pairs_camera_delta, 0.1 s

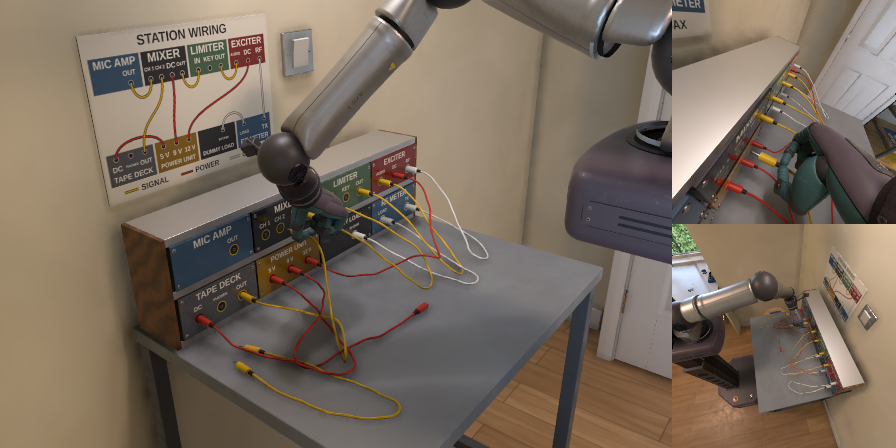R -48 28 1076, -18 80 57, 68 -32 66, 0, tips 18 37 107, 19 51 109, 6 45 65, -10 43 57, -22 41 52. Base. Camera 594, -3 -91 -41

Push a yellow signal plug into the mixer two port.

position x=-3 y=+1 z=+6 rotation rx=+0.1 ry=+0.2 rz=-0.2 thumb thumb_x=+1 thumb_y=+12 thumb_z=-7 index index_x=+2 index_y=-12 index_z=-8 middle middle_x=+0 middle_y=+0 middle_z=-2 ring ring_x=+0 ring_y=+1 ring_z=-2 little little_x=+0 little_y=+0 little_z=-1 | base forward=+0 left=+0 turn_left=+0.0
